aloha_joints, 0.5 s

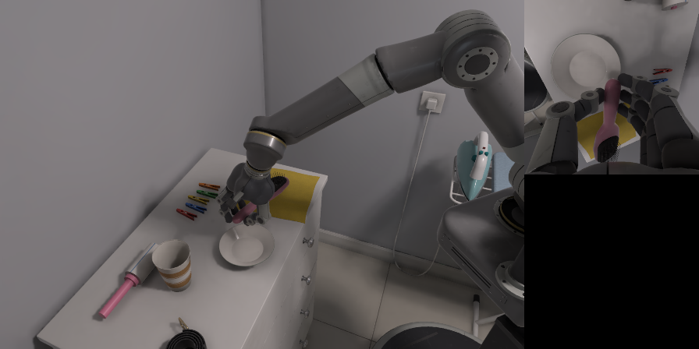R joints -69 35 -8 91 -16 44 21, 387 588 106, 24 20 -95, 79 53 31, 20, tips 0 -21 175, 30 18 178, 0 22 178, -30 21 178. Torso joints 836. Camera -317 764 829, 73 -25 -63, -35 -94 -4
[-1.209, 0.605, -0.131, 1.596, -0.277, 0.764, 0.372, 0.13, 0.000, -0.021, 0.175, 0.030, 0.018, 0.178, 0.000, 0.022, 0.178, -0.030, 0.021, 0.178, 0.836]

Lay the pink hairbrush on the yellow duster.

[-1.032, 0.651, -0.151, 1.525, -0.223, 0.861, 0.307, 0.04, 0.000, 0.007, 0.162, 0.030, 0.003, 0.172, 0.000, 0.005, 0.172, -0.030, 0.004, 0.172, 0.836]
